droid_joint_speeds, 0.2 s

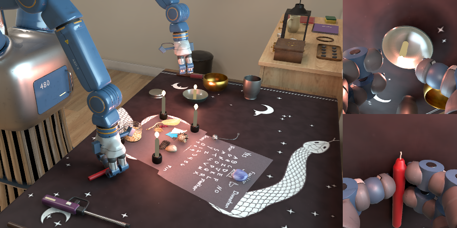R joints -1 73 -21 80 -2 26 25, 534 -220 13, 2 -1 -100, 88 -47 3, 7, tips 0 -16 107, 15 14 110, -15 14 110. L joints 36 55 25 83 -49 37 -48, 567 315 132, 20 -12 -97, -48 85 -20, 30, tips 0 27 108, 15 -25 109, -15 -26 110. Torso joints 233. Camera 987 -933 640, -31 82 -48, 93 36 2

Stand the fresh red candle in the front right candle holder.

[0.00, 0.00, 0.00, 0.00, 0.00, 0.00, 0.00, 0.92, 0.000, -0.015, 0.000, 0.000, 0.010, 0.005, 0.000, 0.010, 0.000, 0.00, 0.00, 0.00, 0.00, 0.00, 0.00, 0.00, 0.74, 0.000, 0.000, 0.000, 0.000, 0.000, 0.000, 0.000, 0.000, 0.000, 0.000]
